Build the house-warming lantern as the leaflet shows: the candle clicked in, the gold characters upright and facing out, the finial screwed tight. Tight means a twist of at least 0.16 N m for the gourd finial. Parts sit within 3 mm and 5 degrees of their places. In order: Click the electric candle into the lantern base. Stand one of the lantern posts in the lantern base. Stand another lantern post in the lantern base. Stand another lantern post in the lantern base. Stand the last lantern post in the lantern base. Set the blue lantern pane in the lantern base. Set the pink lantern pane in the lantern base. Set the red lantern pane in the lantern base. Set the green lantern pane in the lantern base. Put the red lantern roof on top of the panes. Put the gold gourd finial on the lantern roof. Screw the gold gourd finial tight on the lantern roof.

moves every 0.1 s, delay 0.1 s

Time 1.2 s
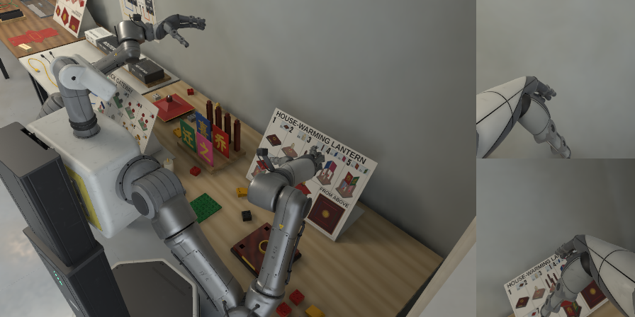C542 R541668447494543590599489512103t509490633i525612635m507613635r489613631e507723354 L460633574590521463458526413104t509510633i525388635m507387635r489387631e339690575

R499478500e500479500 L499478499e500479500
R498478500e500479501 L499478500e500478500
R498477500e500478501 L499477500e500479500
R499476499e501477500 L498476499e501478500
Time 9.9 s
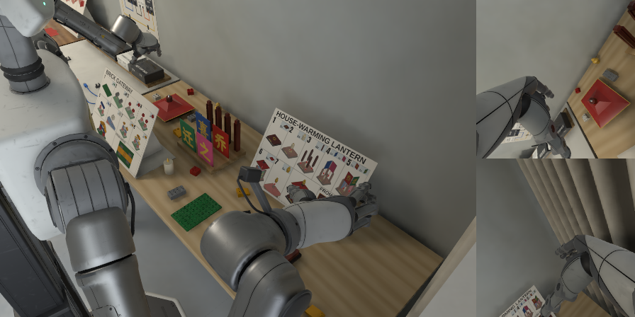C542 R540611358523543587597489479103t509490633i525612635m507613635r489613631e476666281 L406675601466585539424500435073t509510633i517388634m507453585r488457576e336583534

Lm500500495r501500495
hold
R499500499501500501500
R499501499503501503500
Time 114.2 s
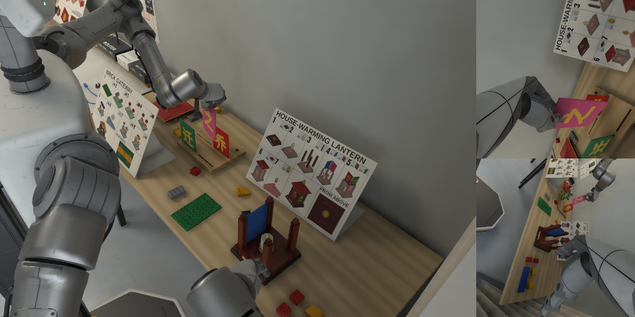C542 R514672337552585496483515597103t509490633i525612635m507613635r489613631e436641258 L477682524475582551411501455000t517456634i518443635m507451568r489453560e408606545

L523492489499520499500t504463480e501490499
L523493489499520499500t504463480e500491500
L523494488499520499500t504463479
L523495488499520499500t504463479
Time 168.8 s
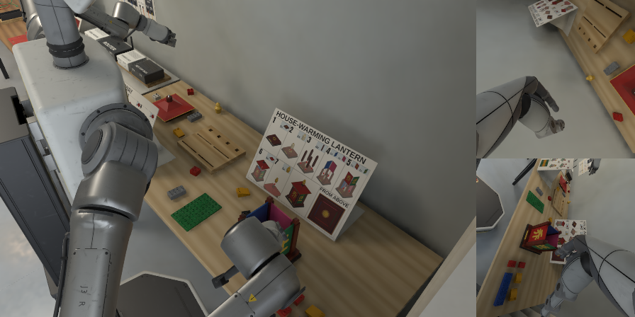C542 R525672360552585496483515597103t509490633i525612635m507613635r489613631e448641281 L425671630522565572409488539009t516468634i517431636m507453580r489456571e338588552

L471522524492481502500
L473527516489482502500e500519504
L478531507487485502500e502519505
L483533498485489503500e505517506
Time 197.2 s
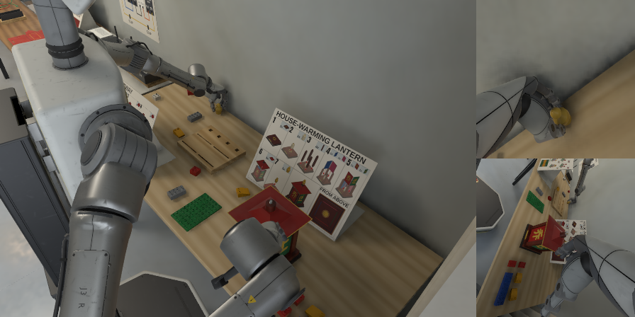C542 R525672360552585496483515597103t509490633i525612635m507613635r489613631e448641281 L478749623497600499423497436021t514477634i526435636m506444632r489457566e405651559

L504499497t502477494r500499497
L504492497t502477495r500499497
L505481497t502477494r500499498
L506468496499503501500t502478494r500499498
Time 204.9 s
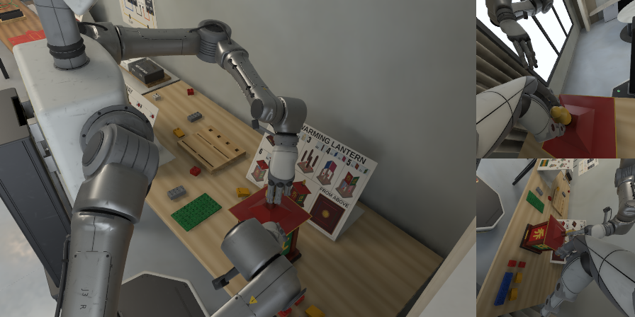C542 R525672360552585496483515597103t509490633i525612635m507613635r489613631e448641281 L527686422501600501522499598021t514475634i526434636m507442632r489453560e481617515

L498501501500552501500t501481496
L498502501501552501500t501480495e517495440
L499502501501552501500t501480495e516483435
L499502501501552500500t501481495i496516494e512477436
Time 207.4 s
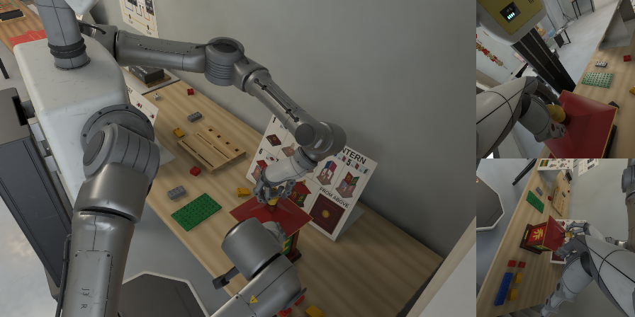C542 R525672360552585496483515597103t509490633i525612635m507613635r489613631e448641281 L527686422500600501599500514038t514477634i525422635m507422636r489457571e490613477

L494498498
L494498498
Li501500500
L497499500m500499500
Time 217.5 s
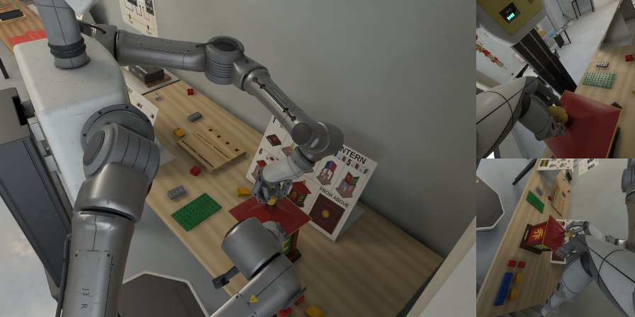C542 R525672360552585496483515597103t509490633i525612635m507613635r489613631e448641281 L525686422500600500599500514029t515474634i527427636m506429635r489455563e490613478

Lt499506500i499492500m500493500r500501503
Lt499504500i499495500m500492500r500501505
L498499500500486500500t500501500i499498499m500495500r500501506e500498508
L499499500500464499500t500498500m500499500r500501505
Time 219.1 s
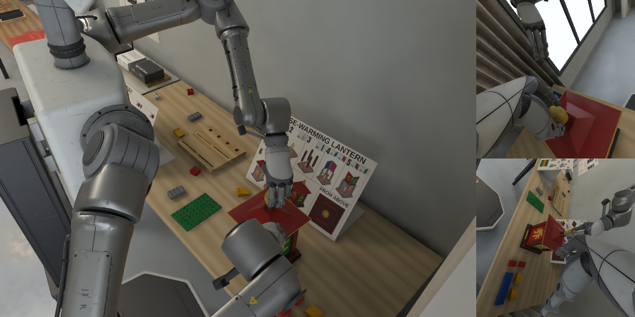C542 R525672360552585496483515597103t509490633i525612635m507613635r489613631e448641281 L525686422499600501482499598030t514474634i526426635m506430636r489456572e484583506

L498499500500503499500t501489498i499507499m500503498r500500497
L498500499500514500500t501486497i499508498m500504497
L499500500501529500500t501486497m500506497r500500497e500562517
L499499502500539500500t501485496i499508498m500507497r500500497
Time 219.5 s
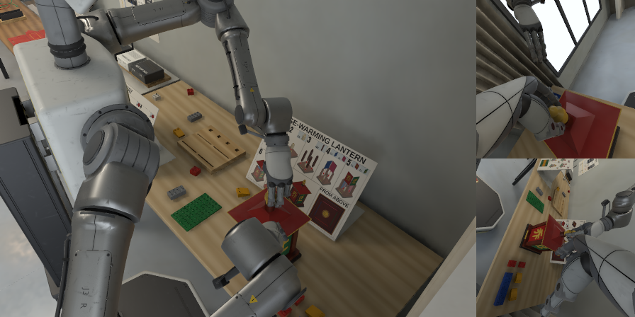C542 R525672360552585496483515597103t509490633i525612635m507613635r489613631e448641281 L525686421500600501490499600027t515472634i525428635m506431635r489456569e484590509

L498499501499547501500t501483496i499509498m500508497r500500497e507548480
L498499499500552501500t501481495i499510498m500509497r500500497
L498499498501555501500t501481494i499511497r500500497e513521447
L498499499501555501500t501480494i499512497m500510496r500499497
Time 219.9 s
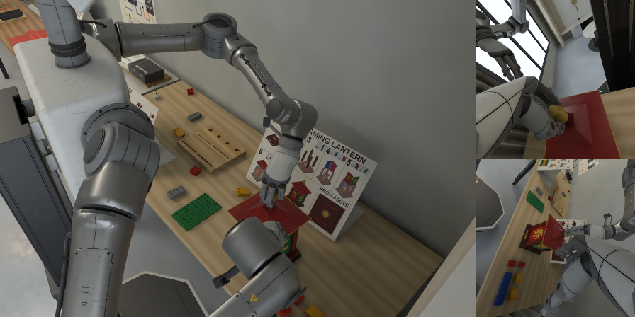C542 R525672360552585496483515597103t509490633i525612635m507613635r489613631e447641281 L525686422501600500560500580026t515471634i526428635m507431635r490456565e487612499

L498499500501555501500t501480494r500499497e510505437
L498499501501550500500t501486497i499508498m500507497
L498499501501531500500t500496499i499502499m500502499r500501501
L498499501501513500500t500501500i500499500m500499500r500501502
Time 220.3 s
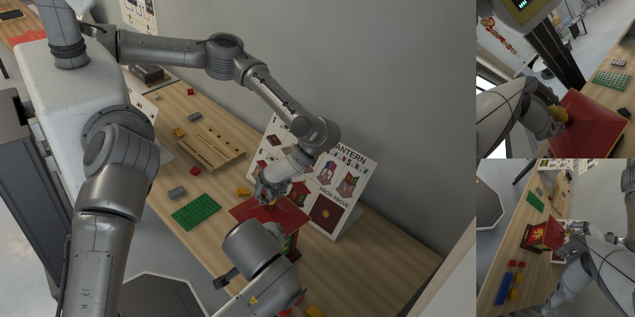C542 R525672360552585496483515597103t509490633i525612635m507613635r489613631e448641281 L525686422500600499597500525025t515471634i526428635m507431635r489455562e490614482

Li500499500
Li500499500m500499500
Lt500501500i500499500m500499500
Lt500503500i500497500m500497500
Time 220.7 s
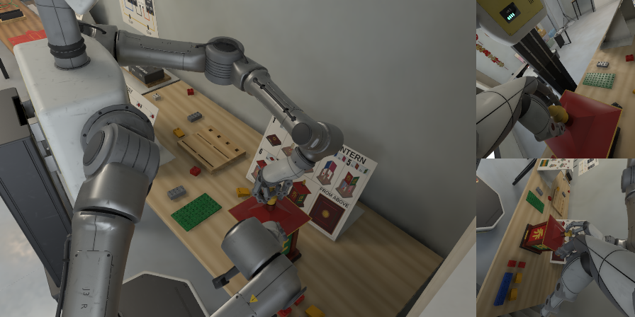C542 R525672360552585496483515597103t509490633i525612635m507613635r489613631e448641281 L525686422500600500599500514029t515473634i526426635m507429635r490456564e490614479

Lt499504500i500496500m500496500
Li500497500m500496500
L498499500500484499500t500501500
L498499500500462499500t500499500m500497500r500500503e498498534
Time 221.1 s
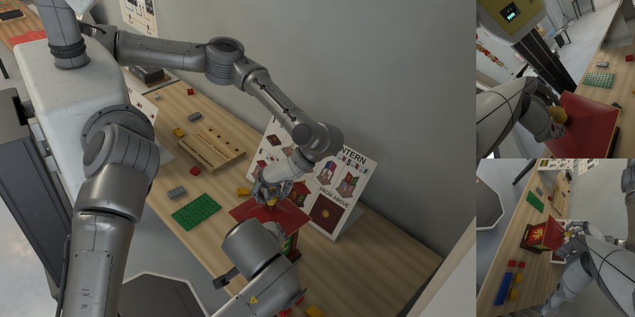C542 R525672360552585496483515597103t509490633i525612635m507613635r489613631e448641281 L525686422500600500599500514036t514476634i526423635m507425635r490456564e490614478

L499499502500449500500t500499500r500500505
L499499503499445500500i499500500r500500506e491493554
L498498501499444500500
L497498500499444499500i500501500m500501500r500500503e487477548
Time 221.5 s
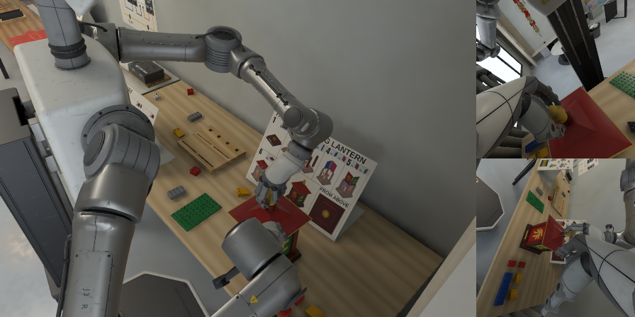C542 R525672360552585496483515597103t509490633i525612635m507613635r489613631e448641281 L525687422500600502563499578037t514476634i526422635m507422635r490456569e487610502

L497498500498450499500t500497500i500504500m500504500
L498498500498457499500t501496500i500505500m500505500e493459518
L498499499498462499500i500505500m500505500e499443494
L498499500498474499500t500497500i500505500m500505500
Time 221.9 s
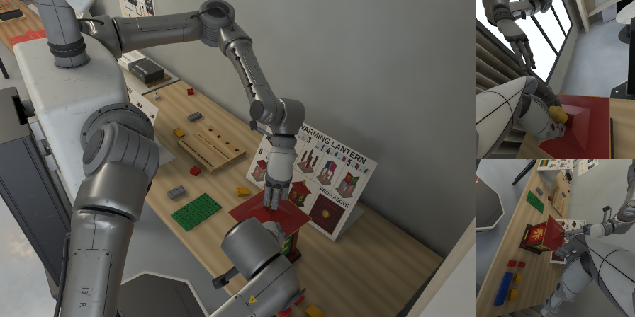C542 R525672360552585496483515597103t509490633i525612635m507613635r489613631e448641281 L525687422500600502499498600031t515474634i526426635m507426635r489456571e484592509

L497498500498489500500t500502500i500505500m500505500
L497499501499497500500i499500500m500505500
Lt500498500i500502500m500501500
Lt501488498i499504499m500502499r500500498
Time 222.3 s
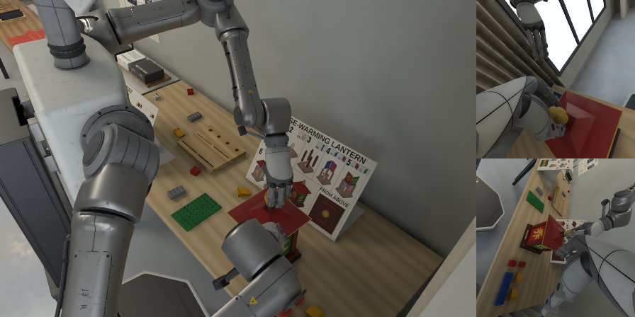C542 R525672360552585496483515597103t509490633i525612635m507613635r489613631e448641281 L525686422500600500482499598030t514476634i525429636m507431636r489456572e484585507

L498499500500502500500t502481496i499509497m499505497r500500497
L499499499500513500500t501483496m499506497r500500497
L499499500500528500500t501484496i499510497m499507497r500500497
L498499502500538500500t501482495i499511497m500508497r500500497e503557499
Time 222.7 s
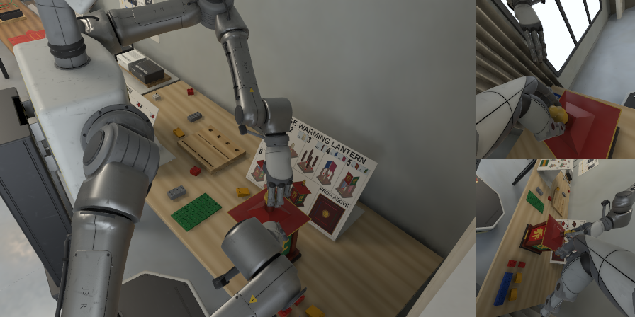C542 R525672360552585496483515597103t509490633i525612635m507613635r489613631e448641281 L525686421500600501490499599026t515473634i526429635m506431635r490456569e484591510

L498499501500546500500t502480495i499512497r500500497
L498499499500551500500t502479494i498513497m500509497r500500497e512533461
L498499498500554501500t502479494r500500497
L498499499501555501500t502479494r500499497e514512439
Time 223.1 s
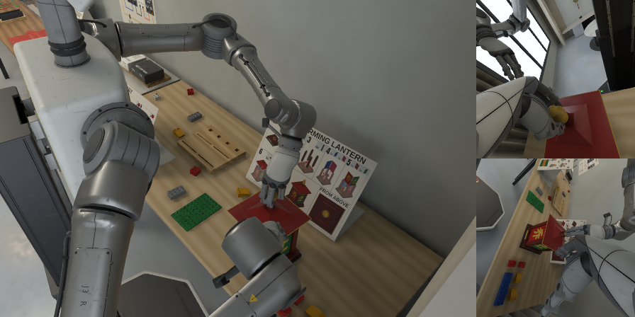C542 R525672360552585496483515597103t509490633i525612635m507613635r489613631e447641281 L525686422501600500550500586025t515472634i526429636m507431635r490456565e486610505

L498499500501555501500t502479494i498513496r500499497
L498499500501551500500t501484496i499510497m500507497
L498499500502533500500t500495499i500503499m500502499r500501501e503499460
L498499501502515499500t500501500i500499500m500499500r500501502
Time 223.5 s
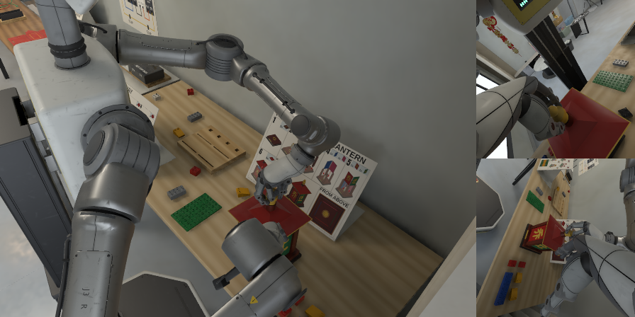C542 R525672360552585496483515597103t509490633i525612635m507613635r489613631e448641281 L525686421500600498598501521025t515472634i526429636m507432635r490455562e490614480

hold
L499499501i499499500m500499500
Lt500501500i500499500m500499500
Lt500503500i500497500m500497500
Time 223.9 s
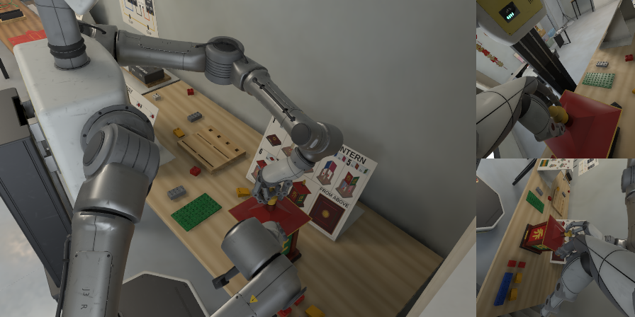C542 R525672360552585496483515597103t509490633i525612635m507613635r489613631e448641281 L525686422500600500599500514029t515474634i526427636m506430635r490456564e490614478

Lt499505500i500493500m500492500r500500502
L498499501500499500500t499504500i500495500m500491500r500500505
L498499501500484500500t500501500i500498500m500494500r500500506
L498499501500463500500t500499500m500499500r500500505e498500532
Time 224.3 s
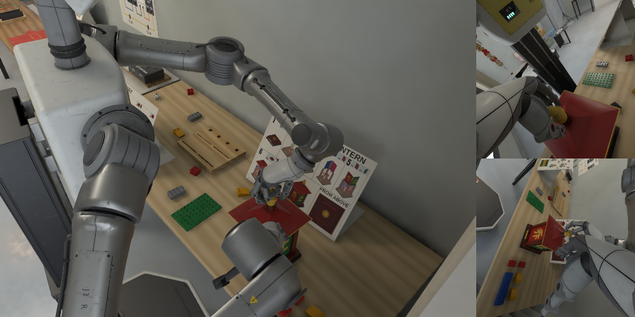C542 R525672360552585496483515597103t509490633i525612635m507613635r489613631e448641281 L525686422500600500599500515039t514478634i526421636m506423635r490456566e490614479

L498499501500449500500t500498500
L498499502499445500500e490494556
L498498501499444499500r500500501
L498498501499444499500i500503499e487478549
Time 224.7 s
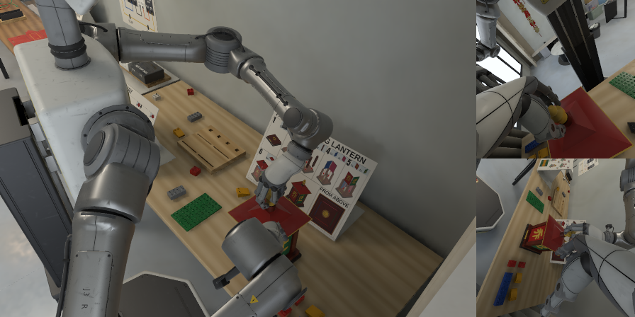C542 R525672360552585496483515597103t509490633i525612635m507613635r489613631e448641281 L525687422500600502563499577038t514476634i526422636m506422635r490456570e487610502

L498498500498450499500t501497500i500506499m500504500
L498499500498458499500t501496500i500506500m500505500e493459518
L498499499498463499500t501496500m500505500
L497499500498473500500t501496500i499499500m500505500
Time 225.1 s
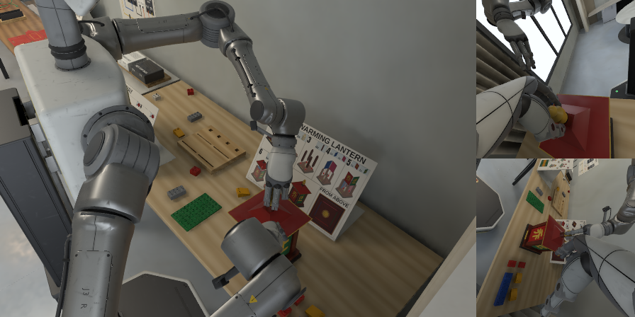C542 R525672360552585496483515597103t509490633i525612635m507613635r489613631e448641281 L525687422500600502500498600031t515474634i526427636m506426635r490456571e484593510

L496498500498487500500t500501500m500505500
Lm500505500
Lt500496499i500503499m500501499
L499499501500501499500t501489498i500506499m500502499r500500498
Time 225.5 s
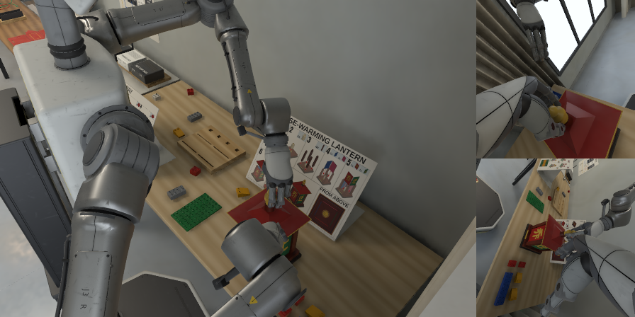C542 R525672360552585496483515597103t509490633i525612635m507613635r489613631e448641281 L525686422500600500482500598031t514475634i525426635m506430636r490456571e484586508

L498499501500502500500t501487497i500506499r500500497
L498499499500512500500t501489497m500504498r500500497e500535512
L499500500501527500500t501488498i499507499m500505498r500500497
L499500502500539500500t501485496i499509498m500507497r500500497
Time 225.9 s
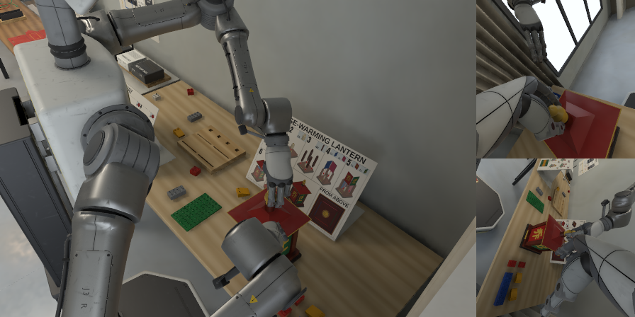C542 R525672360552585496483515597103t509490633i525612635m507613635r489613631e448641281 L525686421500600501494499600027t515472634i526427635m506430635r490456568e483598512

L498499501500547501500t501483496i499510498r500500497
L498499499500552501500t501481495i498511497m500508497r500500497
L498499498500554501500t501480495m500509497r500499497e514520447
L497499499501555500500t502480495i498513497m500510497r500499497e515504439
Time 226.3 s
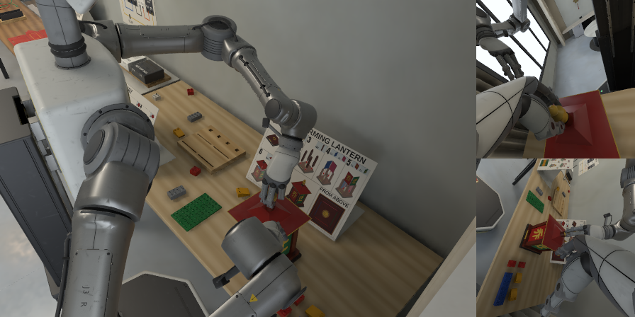C542 R525672360552585496483515597103t509490633i525612635m507613635r489613631e448641281 L525686422501600500551500586026t515471634i526428635m507430635r490456565e486612505

L497499500501555500500t502480494r500499497e512497436
L498499500501551500500t501485496i499510498m500507498
L499499501502533500500t500494499i499503499m500502499r500500501
L498499501502515500500t500500499i500499500m500499500
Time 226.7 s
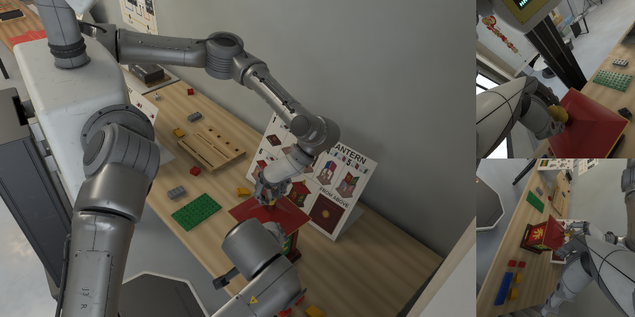C542 R525672360552585496483515597103t509490633i525612635m507613635r489613631e448641281 L525686421500600499598500521026t515471634i526428636m507430635r489455561e490614480

Lt500500499
Lt500500499i500499500m500499500
Lt500501500i500499499m500499499
Lt500502500i499497499m500497499
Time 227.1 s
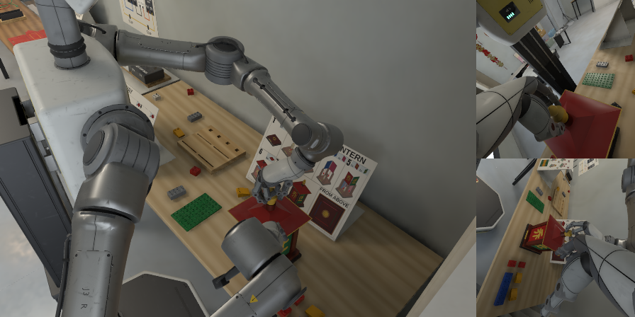C542 R525672360552585496483515597103t509490633i525612635m507613635r489613631e448641281 L525686422500600500599500514029t515473633i526426636m507429636r489455563e490613478

Lt499504501i499495500m500495500
Li500496500m500495500
L498499500500486500500t500501500i500499500m500497500r500501501
L498499500500465500500r500501504e498498530
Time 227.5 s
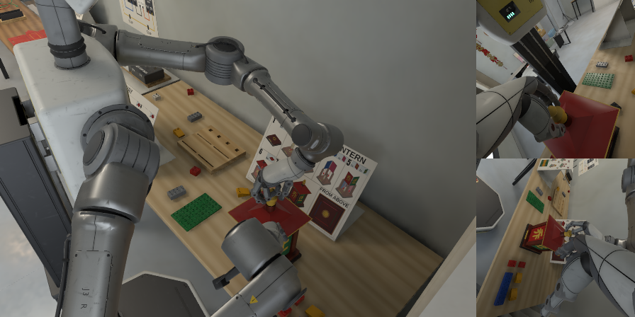C542 R525672360552585496483515597103t509490633i525612635m507613635r489613631e448641281 L525686422500600500599500514037t514476634i525422635m507424635r489455563e490613478

L499499502500450499500i500501500r500501506
L499499503499445499500r500500506e492493555
L498499502498444500500t500501500r500500504
L497499500498444500500i500499500r500500503e487477549
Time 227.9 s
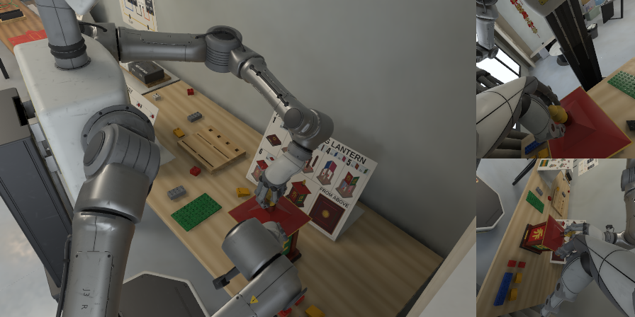C542 R525672360552585496483515597103t509490633i525612635m507613635r489613631e448641281 L525687422501600502572498569037t514476634i525422635m507423635r490456569e488611496

L497499500499448499500t500497500i500503500m500503500
L498498500499455499500i500504500m500504500
L498498499498461499500e498442494
L497498500498473499500t500497500i500504500m500504500
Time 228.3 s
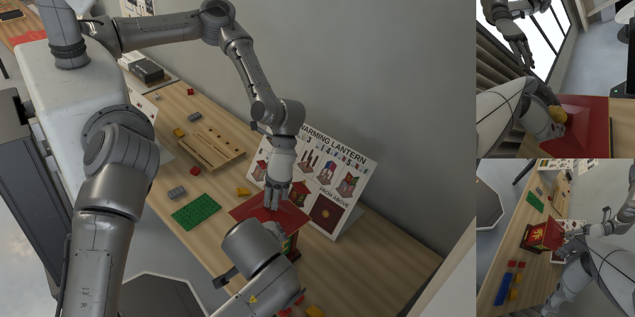C542 R525672360552585496483515597103t509490633i525612635m507613635r489613631e448641281 L525687422500600502507498600033t515474634i525425635m507425635r490456572e484597510

L497498501498488500500t500501500i500504500m500504500
Li500504500m500504500
Li500499500m500504500
L498500501500501499500m500504500
